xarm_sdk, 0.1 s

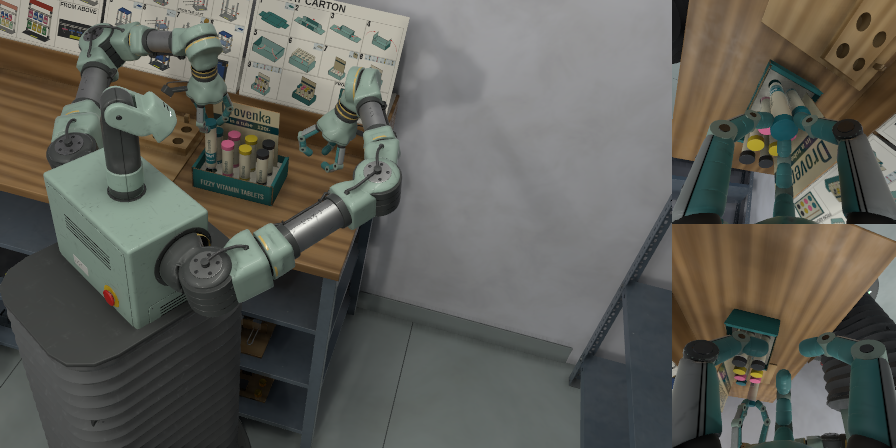R 535 -6 191, -17 30 -94, -96 -26 9, 37, tips 0 -27 132, 23 13 133, -23 13 133. L 420 258 198, 14 8 -99, 0 100 8, 27, tips 0 21 146, 18 -11 146, -19 -11 146. Base. Camera -488 -899 1232, 58 46 -68, 69 -72 11
right.set_servo_cartesian([534.7, -6.3, 190.5, 174.6, 19.2, -76.4])
right.set_gripper_position(224)
right.move_thumb(0.0, -27.0, 132.5)
right.move_index(23.0, 13.2, 132.8)
right.move_middle(-23.3, 13.0, 132.6)
left.set_servo_cartesian([419.7, 258.4, 197.6, 175.5, 8.1, 179.2])
left.set_gripper_position(159)
left.move_thumb(0.0, 20.8, 145.7)
left.move_index(18.2, -11.2, 145.7)
left.move_middle(-19.0, -10.5, 146.2)
base.move(0.0, 0.0, 0.0)

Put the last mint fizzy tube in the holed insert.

right.set_servo_cartesian([534.7, -6.1, 190.4, 174.6, 19.3, -76.4])
right.set_gripper_position(226)
right.move_thumb(0.0, -26.7, 133.1)
right.move_index(22.8, 13.0, 132.7)
right.move_middle(-24.1, 13.2, 133.3)
left.set_servo_cartesian([419.5, 257.0, 185.1, 175.3, 7.4, 179.2])
left.set_gripper_position(69)
left.move_thumb(0.0, 8.2, 140.0)
left.move_index(2.7, -2.8, 137.8)
left.move_middle(-2.4, 0.2, 137.9)
